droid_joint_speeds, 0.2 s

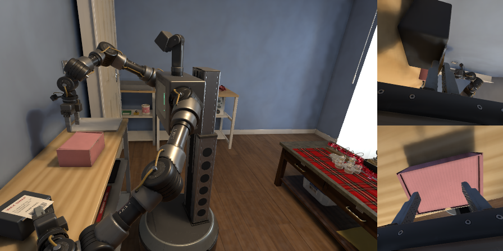R joints 119 -6 -121 75 -64 35 5, 571 -8 173, 2 -1 -100, -24 -97 0, 80. L joints 49 58 -77 48 28 76 -2, 603 473 74, 46 -89 0, 0 0 100, 9. Torso joints 651. Base. Camera 353 1072 569, -31 -88 -36, -95 32 5

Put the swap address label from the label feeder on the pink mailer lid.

[0.00, -0.01, 0.00, -0.01, 0.00, 0.01, -0.01, 0.27, 0.00, -0.01, 0.01, -0.02, 0.00, 0.01, 0.00, 1.00, 0.000, 0.000, 0.000, 0.00]
